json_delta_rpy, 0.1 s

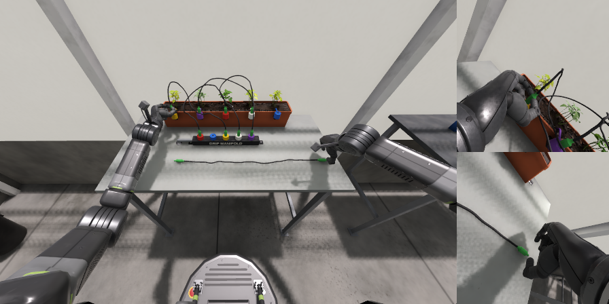R 519 -415 37, -1 -28 -96, 100 -4 0, 25, tips 17 19 106, 17 74 107, 6 44 74, -10 40 66, -21 39 60. L 736 256 133, 76 -62 -19, -64 -77 0, 2, tips 18 -34 106, 19 -57 107, 6 -45 62, -10 -43 56, -22 -42 51. Base. Head 0 45. Camera 105 -1 532, 66 0 -75, 0 -100 0

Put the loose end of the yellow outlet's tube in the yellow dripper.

{"right": {"grip": 0.27}, "left": {"position": {"x": -0.1, "y": -0.6, "z": -4.0}, "grip": 0.00}}
